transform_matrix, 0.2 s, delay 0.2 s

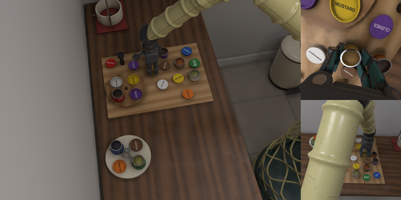R 648 -649 44, -1 0 -100, -25 -97 0, 45. Base. Camera 974 215 1341, -16 -47 -87, -91 41 -5
matrix: 0.969 -0.246 -0.008 0.648 -0.246 -0.969 0.001 -0.649 -0.008 0.001 -1.000 0.044; gripper: 0.045
base: 0.000 0.000 0.000

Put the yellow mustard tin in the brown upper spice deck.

matrix: 0.969 -0.246 -0.008 0.685 -0.246 -0.969 0.000 -0.644 -0.007 0.002 -1.000 0.077; gripper: 0.032
